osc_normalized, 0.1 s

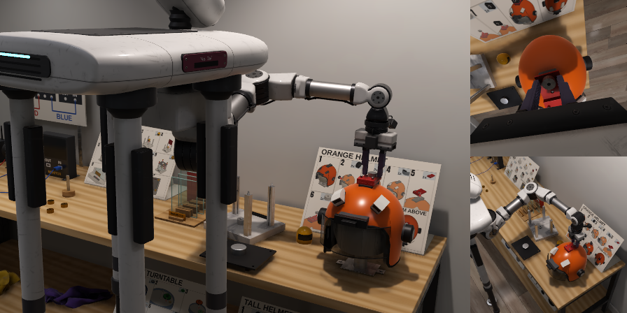R 698 -285 290, 0 0 -100, 5 -100 0, 33. Base. Camera -840 -854 752, 80 55 -26, 57 -82 2

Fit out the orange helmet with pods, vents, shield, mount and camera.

[0.000, 0.000, 0.000, -0.008, 0.001, 0.336, 0.39, 0.000, 0.000, 0.000]
